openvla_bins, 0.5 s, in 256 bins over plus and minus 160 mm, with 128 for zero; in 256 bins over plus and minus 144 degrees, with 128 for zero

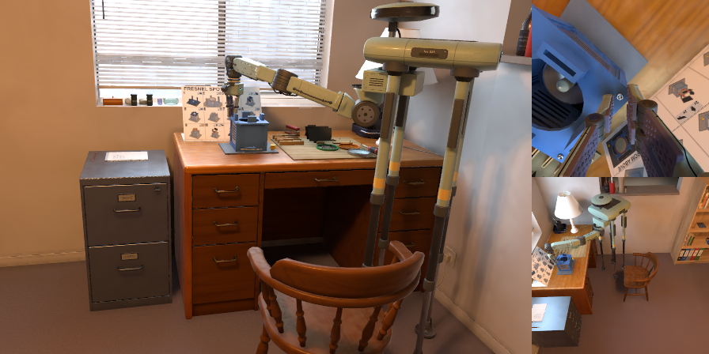R -161 -314 2295, -4 95 31, -83 -20 51, 16. Base. Camera 576, 5 -95 -31

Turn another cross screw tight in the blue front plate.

123 128 129 130 85 114 34 128 128 128
